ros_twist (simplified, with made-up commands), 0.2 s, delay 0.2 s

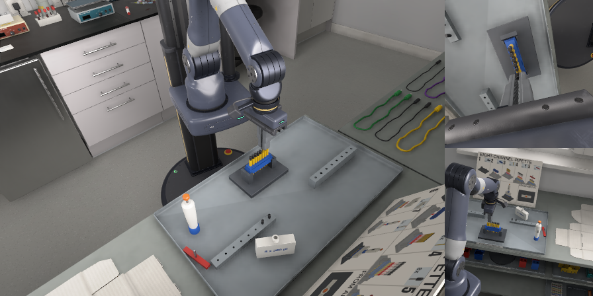R 467 18 121, 0 0 -100, -97 -24 1, 6. Base. Camera 990 -292 669, -69 25 -68, 41 91 -8

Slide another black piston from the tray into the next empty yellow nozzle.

twist: {linear: {x: -0.001, y: 0.001, z: -0.036}, angular: {x: 0.00, y: 0.00, z: 0.00}}
gripper: {position: 0.000}
cmd_vel: {linear: {x: 0.000, y: 0.000}, angular: {z: 0.00}}
